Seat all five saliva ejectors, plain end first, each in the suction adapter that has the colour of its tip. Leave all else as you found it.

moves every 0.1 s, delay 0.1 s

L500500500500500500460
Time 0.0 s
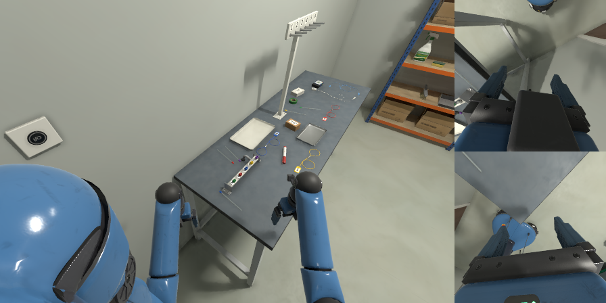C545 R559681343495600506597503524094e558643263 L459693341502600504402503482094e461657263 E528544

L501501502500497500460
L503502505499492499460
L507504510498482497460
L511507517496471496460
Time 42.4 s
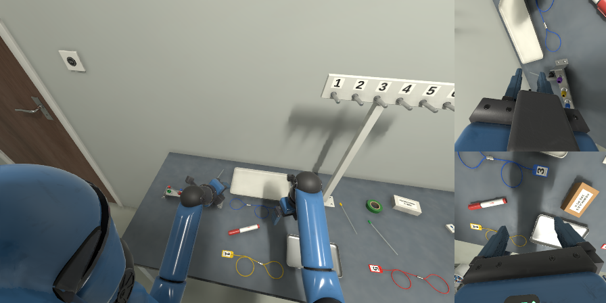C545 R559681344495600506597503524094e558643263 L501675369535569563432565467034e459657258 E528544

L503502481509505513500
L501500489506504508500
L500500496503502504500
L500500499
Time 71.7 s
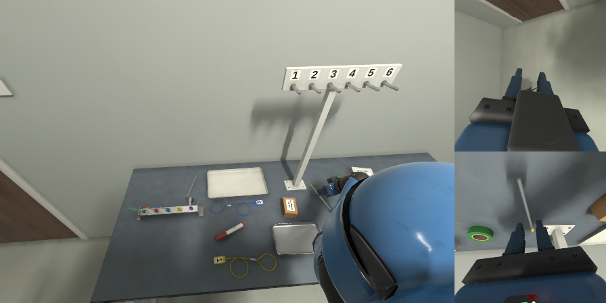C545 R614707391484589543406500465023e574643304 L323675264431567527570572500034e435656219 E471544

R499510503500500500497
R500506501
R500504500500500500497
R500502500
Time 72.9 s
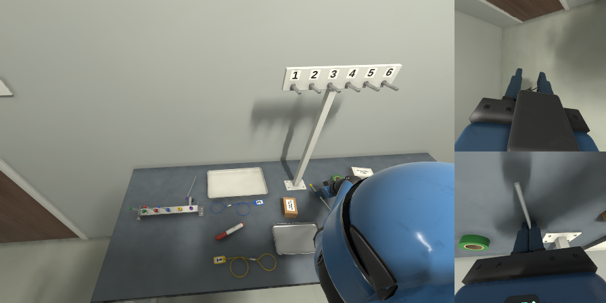C545 R613712392484589543406500465006e575642305 L323675264431567527570572500034e435656220 E471544

hold
hold
R501501500500500500507
hold
hold
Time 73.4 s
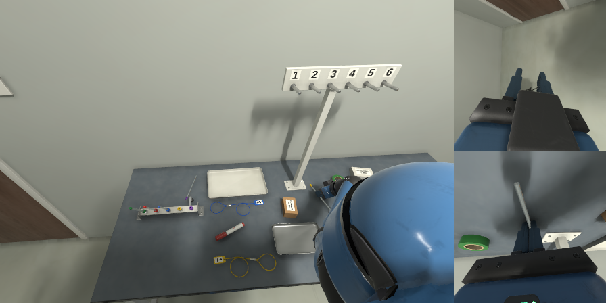C545 R613712392484589543406500465005e575642305 L323675264431567527570572500034e436656220 E471544

hold
hold
hold
R500493500
R499485500500499499500
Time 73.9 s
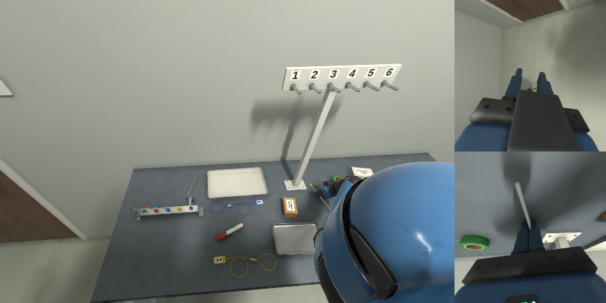C545 R613711392484589543406500465005e575642305 L323675264431567527570572500034e435656220 E471544

R496474497497496495500
R493468493493491490500
R490472487487485482500
R487480481482481475500
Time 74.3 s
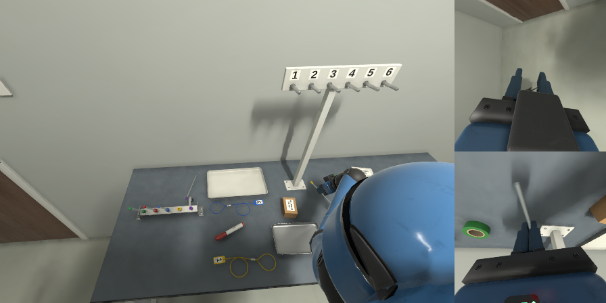C545 R611700390491593536410508456005e569645304 L323675264431567527570572500034e435656219 E471544

R484480479480479472500
R480477479480479472500
R468474481481478475500
R454473483482476479500
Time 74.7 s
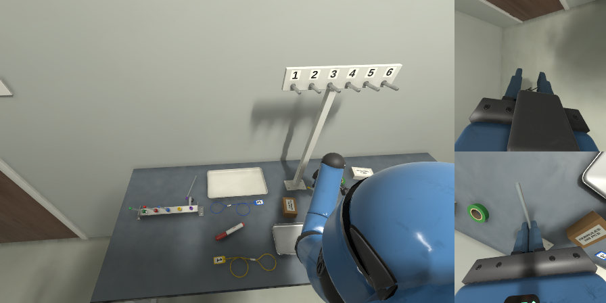C545 R603691381524597510436523427005e557649302 L323675264431567527570572500034e435656219 E471544

R442480488485476486500
R434490492488476494500
R430500493490476502500
R429506493492477506500
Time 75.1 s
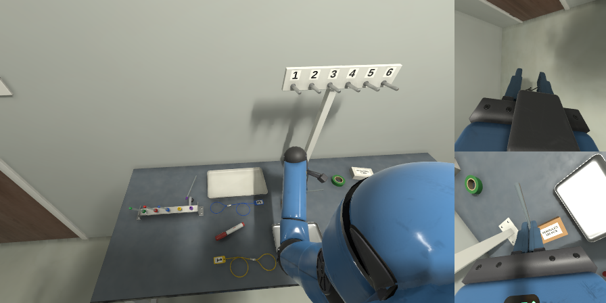C545 R577684376538593503470515406005e547651297 L323675264431567527570572500034e436656220 E471544

R429510492493477509500
R428513489493478511500
R428514486493479513500
R429514482492479514500
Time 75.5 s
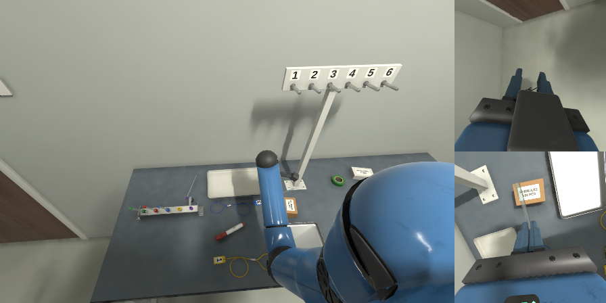C545 R546688372524597504502503400005e540653293 L323675264431567527570572500034e435656219 E471544

R430514479492480514500
R431514476492481514500
R432514472492482515500
R433512469492483515500
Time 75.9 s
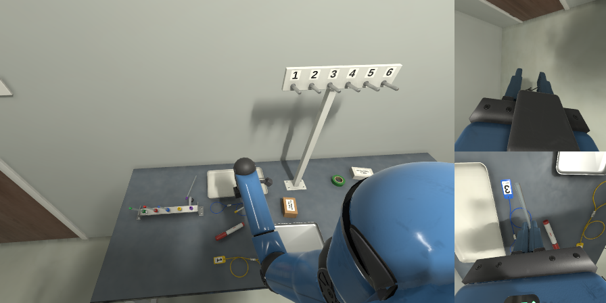C545 R516694362505600496531495405005e536653290 L323675264431567527570572500034e435656219 E471544

R434511467492484514500
R435509465492486514500
R435507464492488514500
R435506463493490513500
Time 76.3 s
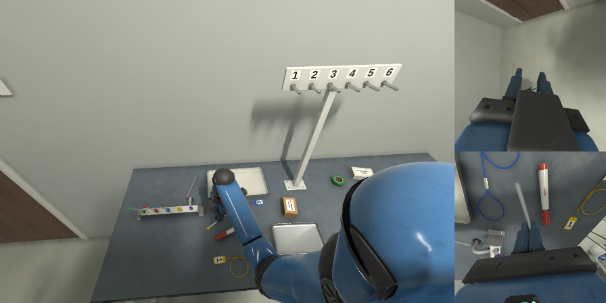C545 R488699348487598484553493415005e532654287 L323675264431567527570572500034e435656219 E471544

R435505464494493512500
R435504466495496511500
R435504467496498509500
R435504468497500508500
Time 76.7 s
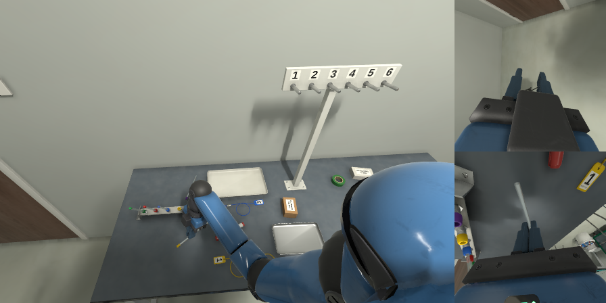C545 R460701333474593474562496421005e525652287 L323675264431567527570572500034e435656219 E471544

R439505471498502508500
R447507474499503507500
R461513480500503505500
R476519487500502503500
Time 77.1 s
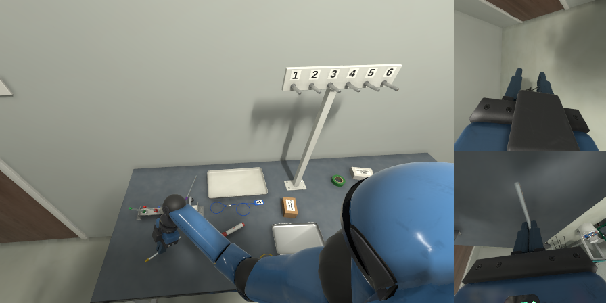C545 R435704321465590473560500420005e518651286 L323675264431567527570572500034e436656219 E471544

R489518494
R497513498
R500507499
R500504500500500500511
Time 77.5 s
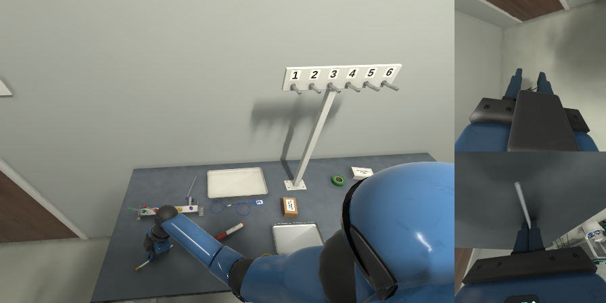C545 R431711318463589473559500419005e517650286 L323675264431567527570572500034e435656219 E471544

hold
hold
hold
hold
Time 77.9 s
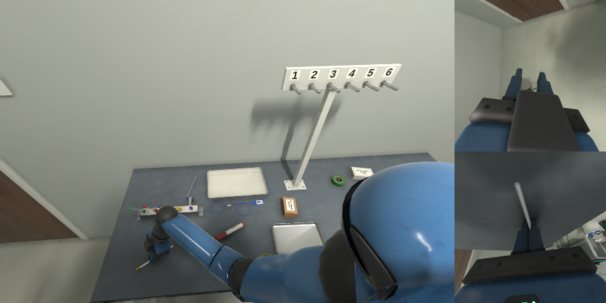C545 R431712319463589474559501419016e516650287 L323675264431567527570572500034e435656220 E471544

hold
hold
hold
R500494499500500500518 L504503507504498497500
R501484499 L511506516510494492500
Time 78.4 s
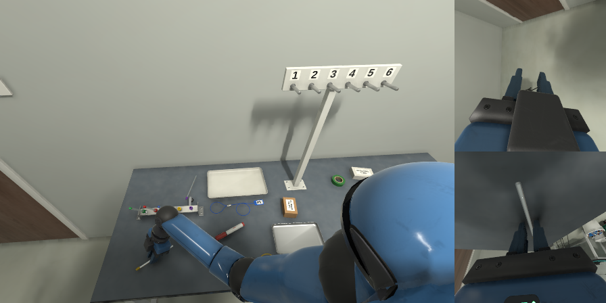C545 R431711318463589474559501419016e516650286 L323676265432568528571570503034e435656220 E471544

R504471502500502502500 L522511529518489484500
R511464506500504504500 L532516540526485476500
R526472514502509508500 L542518547528481470500
R540484524505515511500 L549518549527478466500
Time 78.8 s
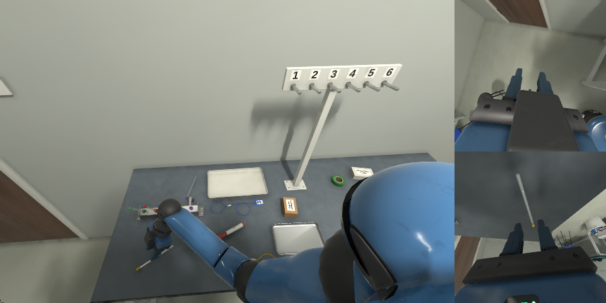C545 R437698321455587478553506415034e524653283 L337683281449576540584536540034e436656221 E471544

R548490534510518510500 L553516547524477463500
R550490541514519508500 L557514544521476460500
R551489543517519504500 L560513541517475458500
R552487543519519501500 L562512537512475457500
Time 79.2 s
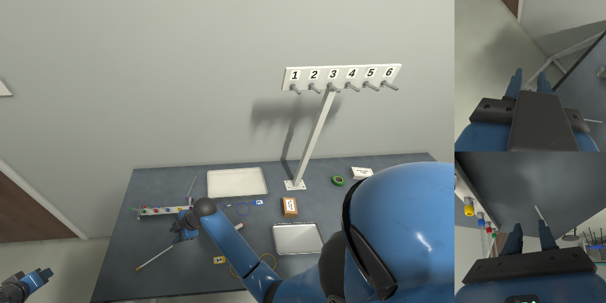C545 R458693338443582509526528408034e540657271 L361689301478583552565472571034e436656224 E471544

R554484541520518498500 L564509533507475457500
R556482539519518496500 L566507529502475457500
R558479535519517495500 L568504524497475457500
R558476530519516494500 L568502519493476457500
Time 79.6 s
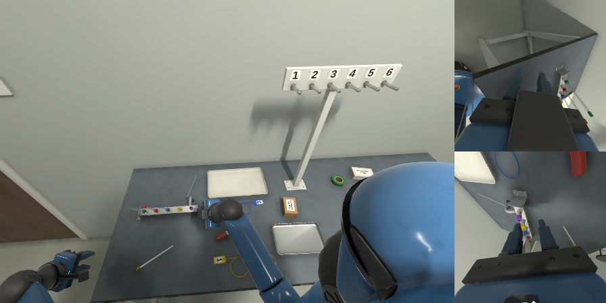C545 R482685354454576545504553415034e548657260 L390693314512584553505446584034e438655226 E471544

R550478523517514494500 L568500514488476458500
R539481516513511495500 L566498509484478460500
R527487510509507496500 L558497505483482466500
R516492506505504497500 L546497501483486473500
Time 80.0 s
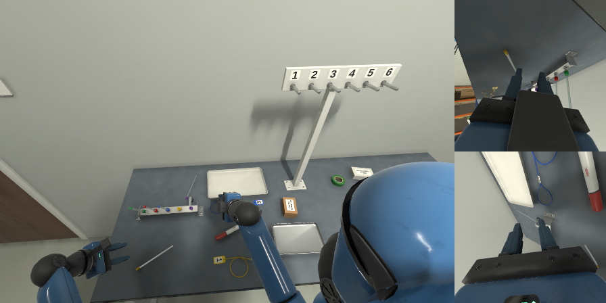C545 R499677362468568566496568427034e550656252 L418692318543578545452478585034e439655228 E471544

R508496503503502498500 L532497500487490481500
L519498500492494489500
L509499499496498495500
hold
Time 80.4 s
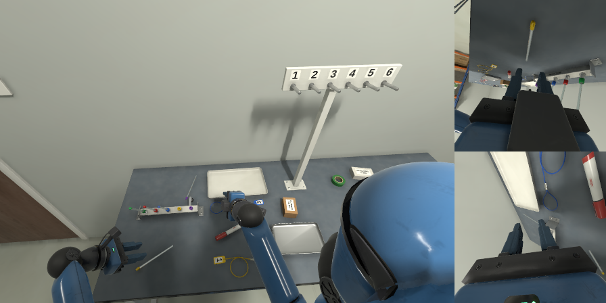C545 R502676362470567568496570429034e550656251 L428692318554575539441500581034e440655229 E471544

hold
hold
L503503502501500500497
L507507504
L514513508
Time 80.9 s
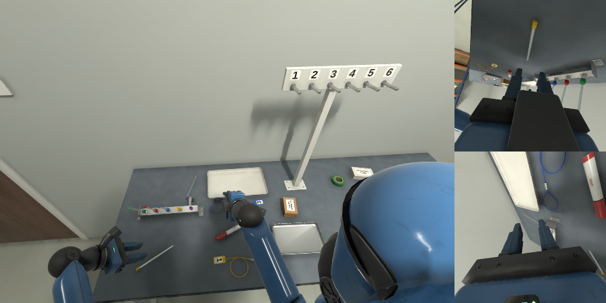C545 R502676362470567568496570429034e551656251 L429693319554574539441500581034e440655229 E471544

L520518511
L523522513500499500497
L524523514
L521523512501500499497
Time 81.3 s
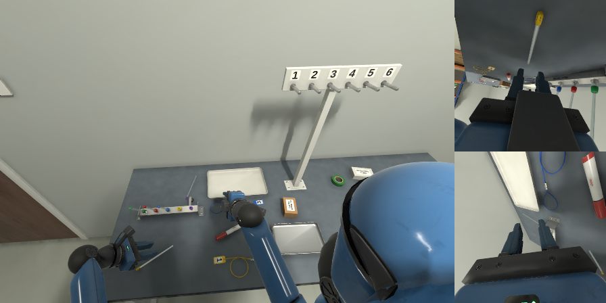C545 R502676362470567568496570429034e551656251 L437701324554575539441500581028e442655230 E471544

L516521509
L509516505500500500497
L504511502
L501506501501499500497
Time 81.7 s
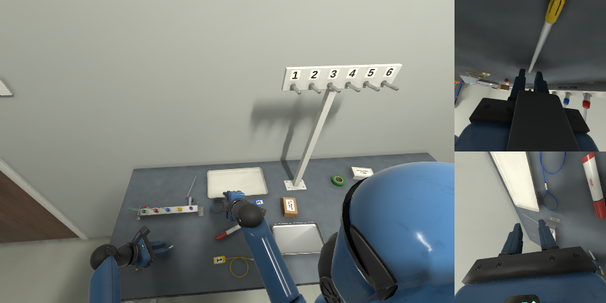C545 R502676362470567568496570429034e551656251 L443709327554574539441500581022e442655231 E471544

L500503500
L499502500500500500500
hold
L500500500
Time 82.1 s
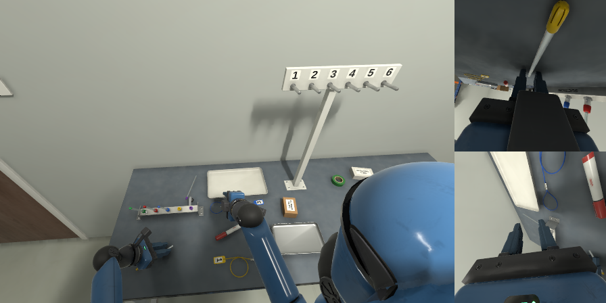C545 R502676362470567568496570429034e550656252 L443711328555574540441500581019e442655232 E471544

L500500500500500500497
hold
L500500500500500500497
hold
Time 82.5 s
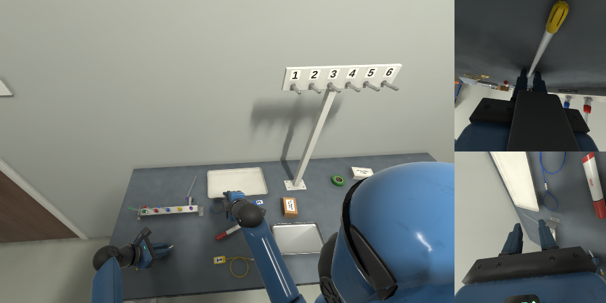C545 R502676362470567568496570429034e551656251 L444711328555574540441500581013e442655231 E471544

L500500500500500501497
hold
L500500500500500500497
hold
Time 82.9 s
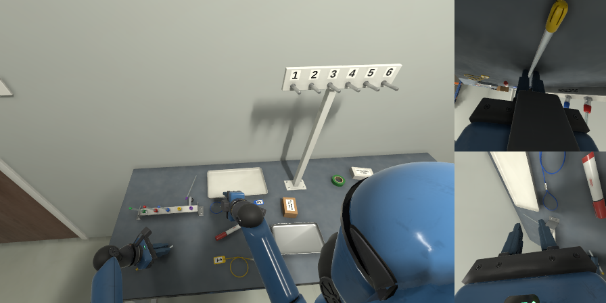C545 R502676362470567568496570429034e550656251 L444711328554574540441499581006e442655231 E471544

L500500500500500500497
hold
hold
L500500500500500500507
hold
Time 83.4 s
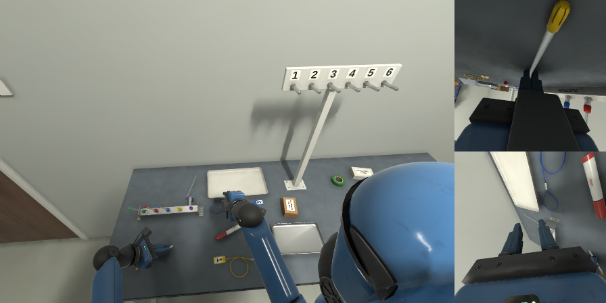C545 R502676362470567568496570429034e551656251 L444711327554574540441500581005e442655231 E471544

hold
hold
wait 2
L500492500
L501483501501500500500
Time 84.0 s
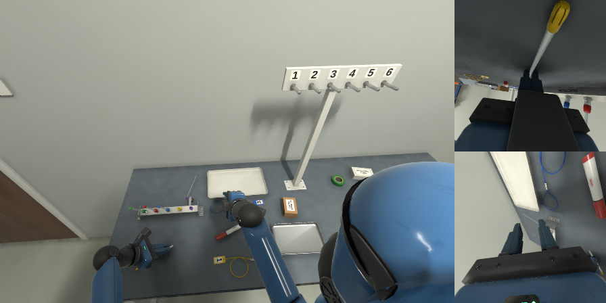C545 R502676362470567568496570429034e551656251 L444711327554574540441500581006e443655231 E471544

L505472504502502504500
L510467507504506511500
L517479511508511520500
L523496515511514526500
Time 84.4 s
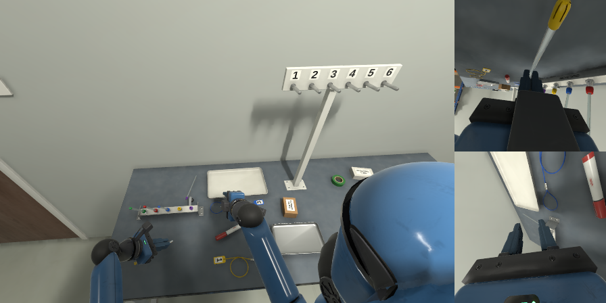C545 R502676362470567568496570429034e551656252 L446699330547578541447488584006e445655230 E471544

L524503516512516529500
L521503514512517530500
L516502511512518530500
L511501509511518530500
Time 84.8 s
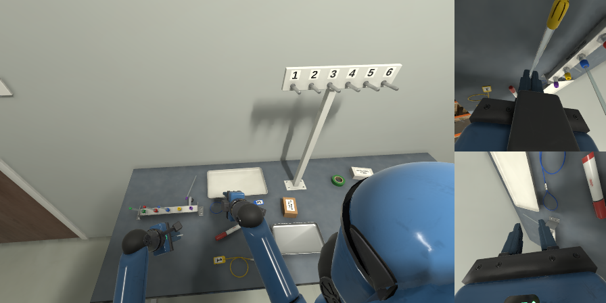C545 R501676362470567568496570429034e550656251 L456700336521586547482456588006e449656229 E471544

L506499507510517531500
L502496507509517531500
L497492508508516532500
L494488509507515533500
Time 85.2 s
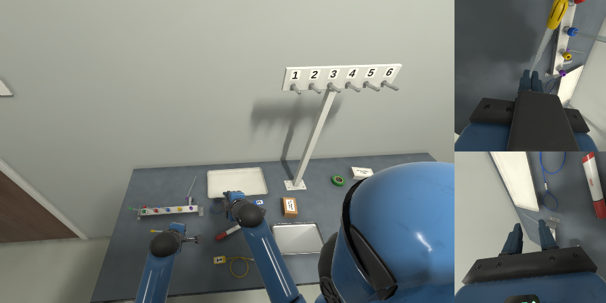C545 R502676362470567568496570429034e551656252 L458699340495582557529447580006e452656227 E471544

L493484511507514533500
L492481514507513532500
L494481519506511530500
L496484524505509525500
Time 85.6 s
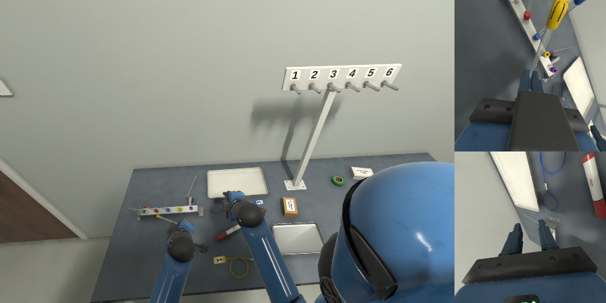C545 R502676362470567568496570429034e551656252 L455692345470567569567463564006e454656228 E471544

L497492526503505515500
L497499524501502506500
L498502517
L499502510
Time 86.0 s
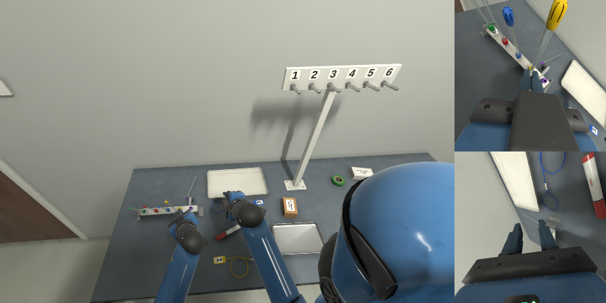C545 R502676362470567568496570429034e550656251 L454689356463557573577476558006e455654236 E471544

hold
L500500500
L500499500
hold
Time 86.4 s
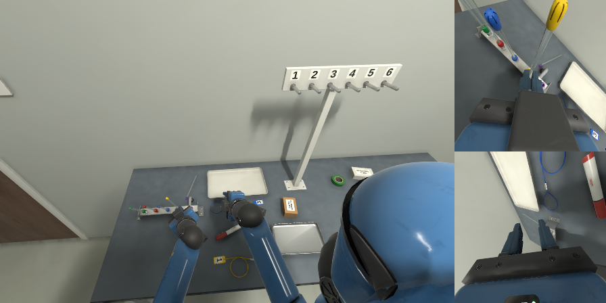C545 R502676362470567568496570429034e551656252 L454689358463557573577475558006e456654238 E471544

hold
L500500500
L499501501
L497502504
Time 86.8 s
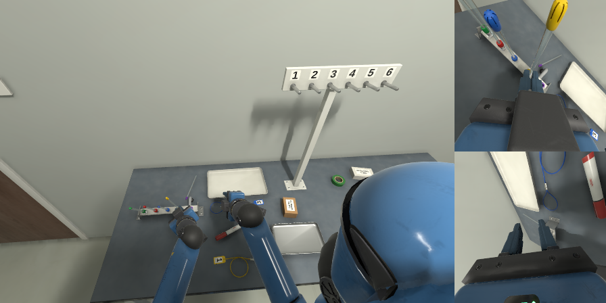C545 R502676362470567568496570429034e551656251 L454690358463558573577475558006e456654238 E471544

L496502506
L496501506
L497501504
L498501503
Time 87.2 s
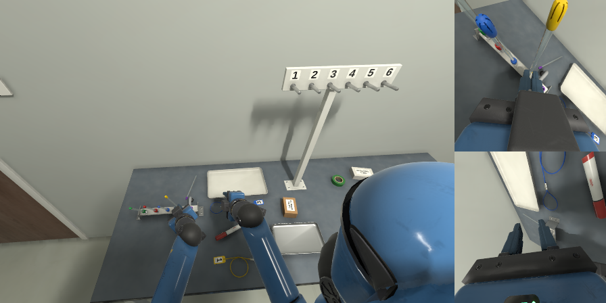C545 R502676362470567568496570429034e551656251 L452690360463557573577475558006e456653240 E471544

L499502501503499503500
L501503499509497507500
L503504498513496510500
L504504498513497510500
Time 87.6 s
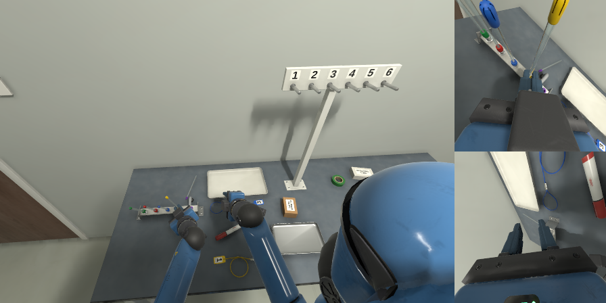C545 R502676362470567568496570429034e551656252 L452691360455545577577476559006e457653239 E471544

L504504499509498507500
hold
L501501500501500500500
L501501500
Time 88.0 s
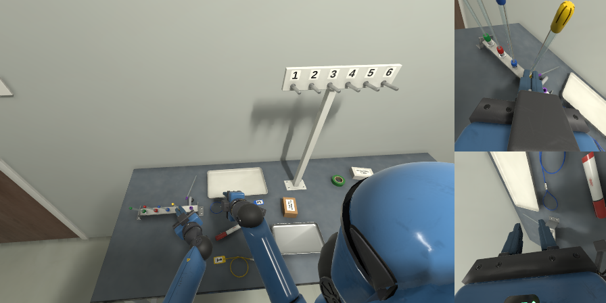C545 R502676362470567568496570429034e551656252 L453692360451535580577476559006e458653239 E471544

hold
hold
L500501501500501499490
hold
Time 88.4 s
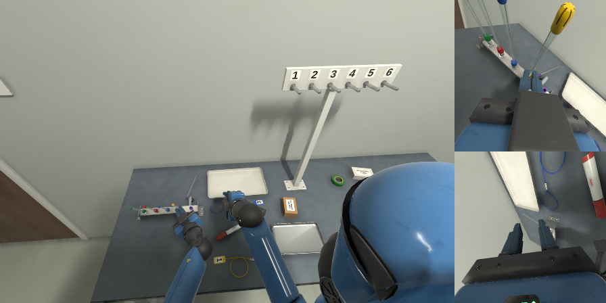C545 R502676362470567568496570429034e551656252 L453692360451535580578475558006e458653239 E471544

L499502502
L500503502499500500500
L500505503
L500506503
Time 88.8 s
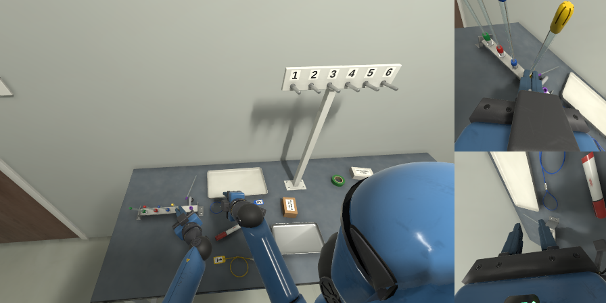C545 R502676363470567568496570429034e550656252 L453693360451535580578476558005e458653240 E471544

L500507504
L500508504
L500509504
L500509503
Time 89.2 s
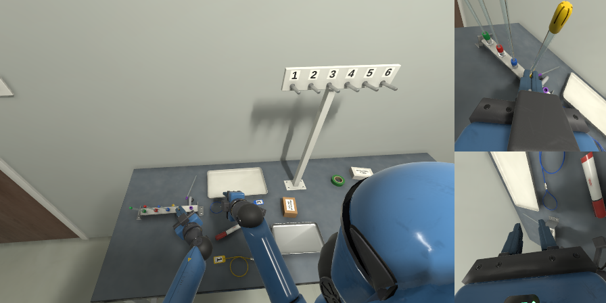C545 R502676363470567568496570429034e550656252 L453694362450534580578476558005e458653242 E471544

L500507503
L499506504
hold
L500506505
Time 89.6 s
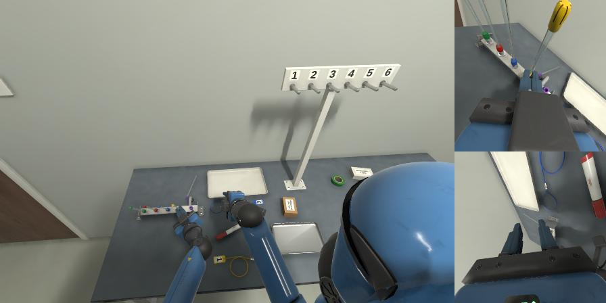C545 R501676363470567568496570429034e550656253 L452694362450534580578476558005e458653242 E471544

hold
L500506504
hold
hold
L500502502
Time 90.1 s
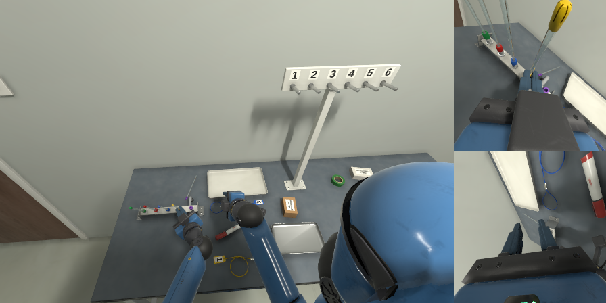C545 R501676363470567568496570429034e550656252 L452694362450534580577476559005e458652242 E471544

L500499500
L500498500
hold
hold
